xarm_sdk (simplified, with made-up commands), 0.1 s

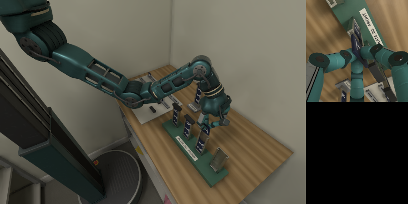R 517 -362 1081, -5 -4 -100, -54 84 -1, 2, tips 0 -7 151, 12 7 151, -6 3 151. Base. Camera 191 -587 1551, 29 66 -69, 89 -45 -5
arm.set_servo_cartesian([516.7, -362.0, 1080.6, -179.7, -3.3, -147.0])
arm.set_gripper_position(11)
arm.move_thumb(0.0, -7.3, 151.5)
arm.move_index(11.7, 6.8, 151.3)
arm.move_middle(-5.9, 3.4, 151.1)
base.move(0.0, 0.0, 0.0)

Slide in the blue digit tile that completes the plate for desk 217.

arm.set_servo_cartesian([516.4, -366.2, 1071.5, -178.7, -2.2, -147.2])
arm.set_gripper_position(0)
arm.move_thumb(0.0, 2.2, 146.2)
arm.move_index(-0.9, -0.4, 144.1)
arm.move_middle(6.3, -3.1, 143.0)
